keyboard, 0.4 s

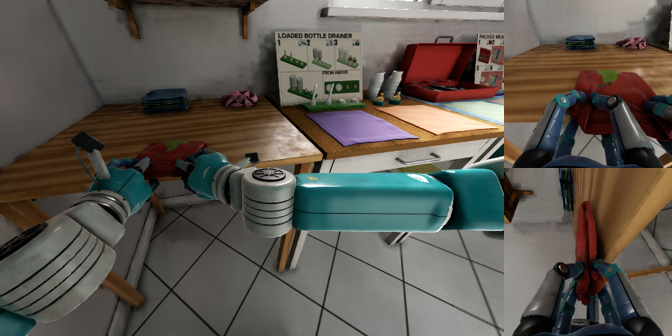R -134 213 286, -73 23 65, -36 68 -64, 9, tips 0 -11 124, 11 0 125, 0 11 124, -11 0 125. L -227 210 276, -19 19 96, 67 -69 27, 10, tips 0 11 125, 13 0 125, 0 -12 125, -13 0 126. Base. Head -11 37. Camera 996, 0 60 80, 100 0 0

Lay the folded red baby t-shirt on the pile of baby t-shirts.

R> r7 w2 x9 L> r7 w2 i1 x10 thumb 0 -7 -6 index -11 0 -8 middle 0 11 -9 ring 11 0 -9
